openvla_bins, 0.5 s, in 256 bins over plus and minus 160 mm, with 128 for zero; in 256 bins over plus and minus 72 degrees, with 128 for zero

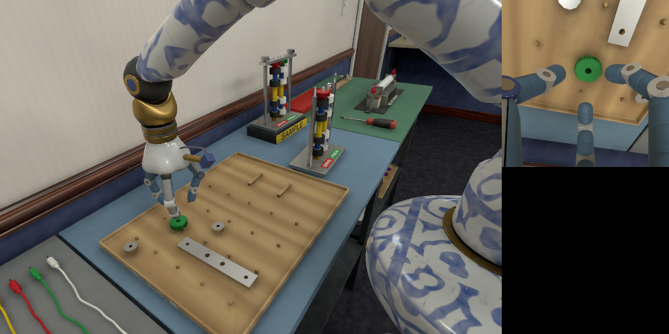R -153 72 590, 5 85 52, -79 35 -50, 47, tips 0 -31 147, 27 16 146, -27 16 146. Base. Camera 1220, -4 -85 -52

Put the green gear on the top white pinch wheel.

127 129 128 128 128 128 84 128 128 128 128 128 128 128 128 128 128 128 128
